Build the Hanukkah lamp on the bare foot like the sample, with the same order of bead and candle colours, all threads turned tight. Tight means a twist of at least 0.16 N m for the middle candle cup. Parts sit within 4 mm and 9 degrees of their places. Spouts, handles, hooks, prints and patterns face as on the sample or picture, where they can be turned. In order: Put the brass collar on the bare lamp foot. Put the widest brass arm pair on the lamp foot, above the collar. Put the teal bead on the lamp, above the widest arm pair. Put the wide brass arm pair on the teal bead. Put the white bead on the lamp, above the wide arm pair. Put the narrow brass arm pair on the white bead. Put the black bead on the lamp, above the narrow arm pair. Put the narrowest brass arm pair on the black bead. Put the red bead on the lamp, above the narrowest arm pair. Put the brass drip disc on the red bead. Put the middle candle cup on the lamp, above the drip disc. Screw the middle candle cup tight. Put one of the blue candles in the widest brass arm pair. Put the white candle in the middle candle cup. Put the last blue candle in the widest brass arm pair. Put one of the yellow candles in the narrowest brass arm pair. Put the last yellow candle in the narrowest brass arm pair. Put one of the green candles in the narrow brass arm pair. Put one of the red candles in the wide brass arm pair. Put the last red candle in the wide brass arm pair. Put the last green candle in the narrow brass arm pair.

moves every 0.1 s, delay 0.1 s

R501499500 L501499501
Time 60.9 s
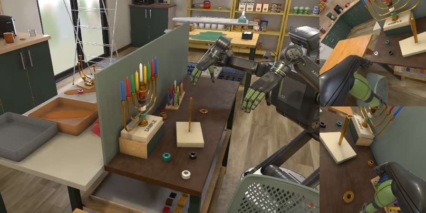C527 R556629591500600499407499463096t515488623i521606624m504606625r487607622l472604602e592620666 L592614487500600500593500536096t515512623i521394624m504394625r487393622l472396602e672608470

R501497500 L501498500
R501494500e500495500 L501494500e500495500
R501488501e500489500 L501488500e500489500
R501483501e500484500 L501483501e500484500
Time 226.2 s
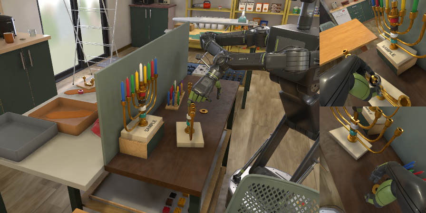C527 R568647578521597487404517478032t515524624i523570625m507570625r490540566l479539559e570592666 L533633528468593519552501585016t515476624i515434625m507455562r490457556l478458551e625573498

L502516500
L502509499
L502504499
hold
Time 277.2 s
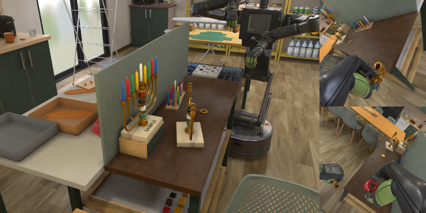C527 R627588726516599496475500403016t516525624i516568625m507545563r490543556l478542551e569564802 L657647709498600499585502553015t515470625i520440625m504440625r488446621l472443610e741571691

B539562462
B538559463
B536558464
B535557465
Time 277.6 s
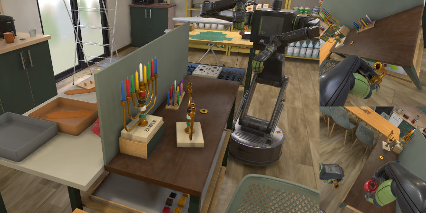C527 R633588706515599494464500407016t516525624i516568625m507545563r490543556l478542551e584564789 L661647686497600500590503543015t515470625i520440625m504440625r488446621l472443610e742571659

B534555466
B533552468
B531550470
B529547472
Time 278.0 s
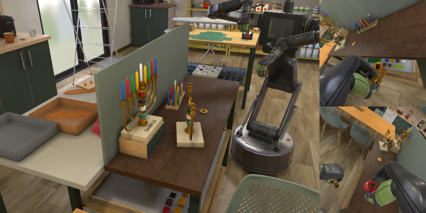C527 R636587689514599493455500411016t516525624i516568625m507545563r490543556l478542551e596564776 L663647667497600500594503534015t515470625i520440625m504440625r488446621l472443610e740571630

B526543474
B524539475
B522536478
B519532480
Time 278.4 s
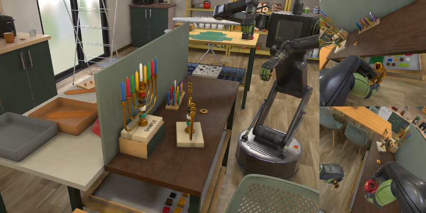C527 R638588674514599492447500415016t516525624i516568625m507545563r490543556l478542551e607564762 L662647649497600500597503526015t515470625i520440625m504440625r488446621l472443610e736571603

B517529483
B515524485
B512520488
B509516490
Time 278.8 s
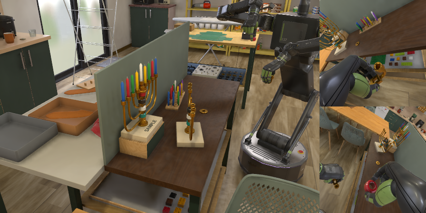C527 R638588666513599491443500417016t516525624i516568625m507545563r490543556l478542551e610564756 L661647640497600500598503521015t515470625i520440625m504440625r488446621l472443610e733571593

B507511493
B504507496
hold
hold
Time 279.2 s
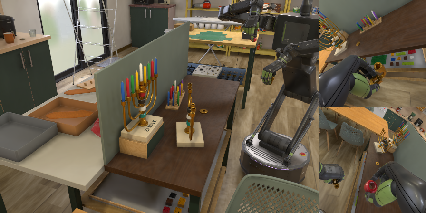C527 R638588663513599491442500419016t516525624i516568625m507545563r490543556l478542551e612564753 L661647637497600500598502520015t515470625i520440625m504440625r488446621l472443610e731571587

hold
hold
hold
Lt503470488i500518492
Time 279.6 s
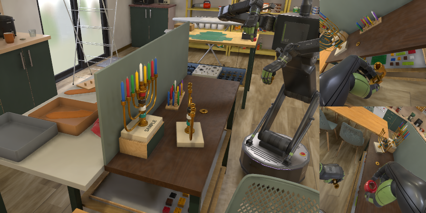C527 R638588664513599491442500418016t516525624i516568625m507545563r490543556l478542551e612564753 L661647637497600500598503520015t515470625i520440625m504440625r488446621l472443610e732571587

hold
hold
hold
B502501499
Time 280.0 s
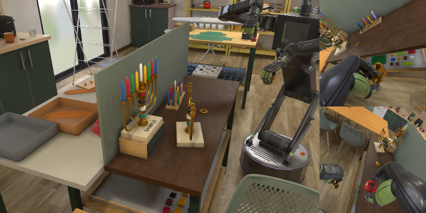C527 R638588663513599491442500418016t516525624i516568625m507545563r490543556l478542551e612564753 L661647637497600500598502520015t515470625i521440625m504440625r488446621l472443610e732571587

B506504498
B513508496
B520513493
B527517490
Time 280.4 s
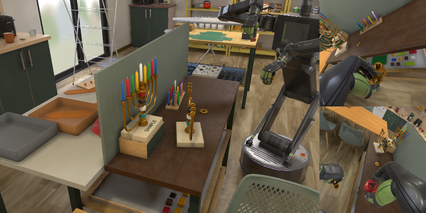C527 R637587661513599490441500419016t516525624i516568625m507545563r490543556l478542551e612564751 L659647635497600500598503519015t515470625i521440625m504440625r488446621l472443610e730571584

B532520488
B537523487
B543526485
B547529483
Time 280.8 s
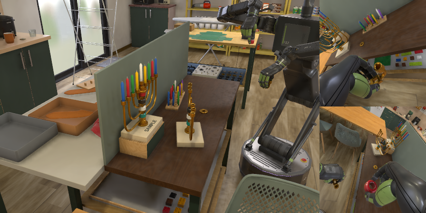C527 R629588647513599490438500421016t516525624i516568625m507545563r490543556l478542551e608564740 L651647620497600500599502515015t515470625i521440625m504440625r488446621l472443610e721571569

B551532482
B553533481
B556534480
B558535479
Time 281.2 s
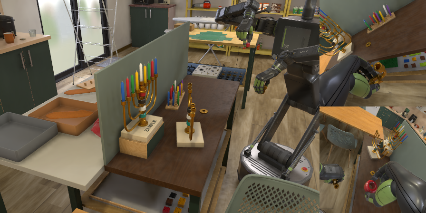C527 R617588628512599489434500425016t516525624i516568625m507545563r490543556l478542551e601564722 L637647600498600500599502510015t515470625i521440625m504440625r488446621l472443610e705571546

B559536479
B559536479
Rt500516496i502482495 B559536479
B558535480
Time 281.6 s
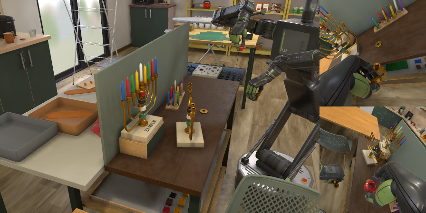C527 R600588605511599489429500430016t516525624i516567625m507545563r490543556l478542551e590564698 L618647576498600501600502503015t515470625i521440625m504440625r488447621l472443610e679571514

B556534481
B552532481
B549531482
B544528484
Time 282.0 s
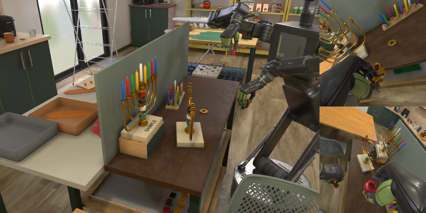C527 R585588587511599488425500434016t515525624i516567625m507545563r490543556l478542551e581564681 L601648557498600501600502497015t515470625i521440625m504440625r488447621l472443610e659571492

B540525486
B534521488
B529518490
B523514492
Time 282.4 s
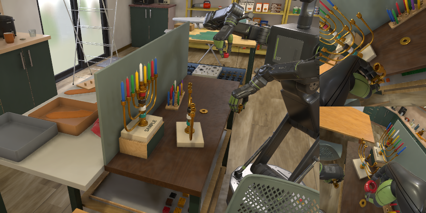C527 R575588575510599488423500437016t515525624i516567625m507545563r490543556l478542551e574564669 L590647544498600501600502493015t515470625i521440625m504440625r488447621l472443610e645571477

B517510494
B510506496
hold
hold
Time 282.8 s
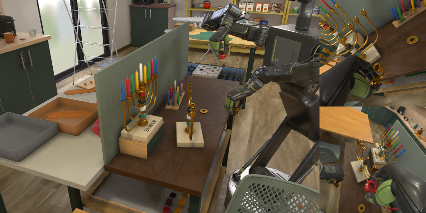C527 R571588572510599488422500438016t515525624i516567625m507545563r490543556l478542551e572564666 L586647541498600501600502492015t515470625i521440625m504440625r488447621l472443610e640571473

hold
hold
hold
hold
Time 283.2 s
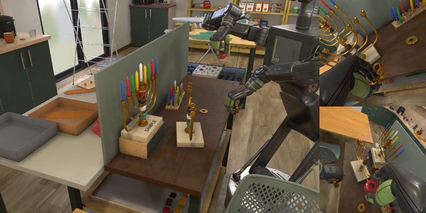C527 R572587573510599487422500438016t515525624i516567625m507545563r490543556l478542551e572564666 L586647541497600501600503492015t515470625i521440625m504440625r488447621l472443610e640571473

Rt502516496
hold
hold
hold
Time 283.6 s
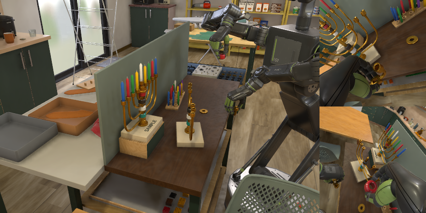C527 R572588572510599487422500438016t515525624i516567625m507545563r490543556l478542551e572564666 L586647541498600501600502492015t515470625i521440625m504440625r488447621l472443610e640571473

R498496508 L491492496
R494494517 L480486492
R491493526 L470479488
R489494530 L463474486e498479506
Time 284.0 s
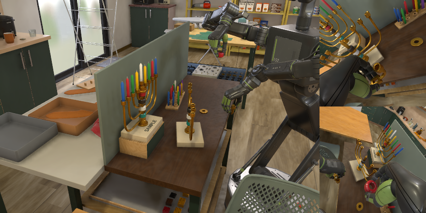C527 R569586579510599487422500438016t515525624i516567625m507545563r490543556l478542551e574566672 L578643538498600501600502492015t515470625i521440625m504440625r488447621l472443610e640567474

R491500525 L459471484
R495506516 L459471484500501500500
R499506507 L459472483501501501500
L459472482
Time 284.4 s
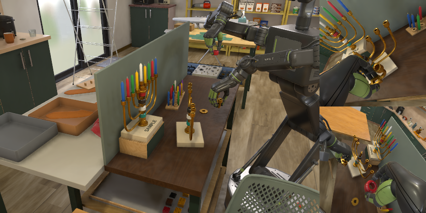C527 R566587587510599487422500438016t515525624i516567625m507545563r490543556l478542551e578569680 L560631531498600501600502491015t515470625i521440625m504440625r488447621l472443610e638560477

L460472483e488493513
L460472483e486495515
L460474483500501500500e483501516
L462479484e482506517
